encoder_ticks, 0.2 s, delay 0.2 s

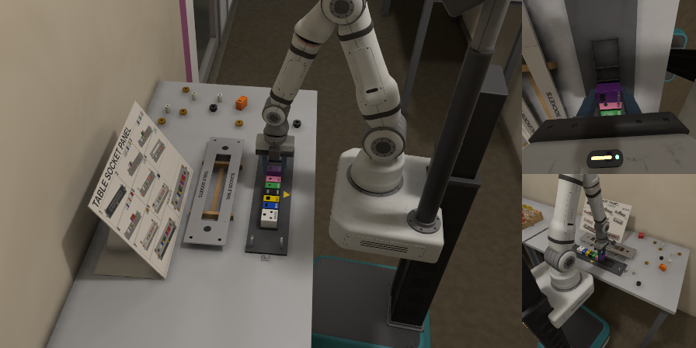R joints 1 17 145 0 18 83, 361 -6 57, 0 0 -100, -99 -11 0, 44. Torso joints 480. Base. Camera 179 1176 1145, 14 -72 -68, -98 -20 1
2061,2246,3701,2048,2249,2989,44,480,0,0,2048

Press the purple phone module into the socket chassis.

2060,2293,3701,2047,2202,2989,34,480,0,0,2048
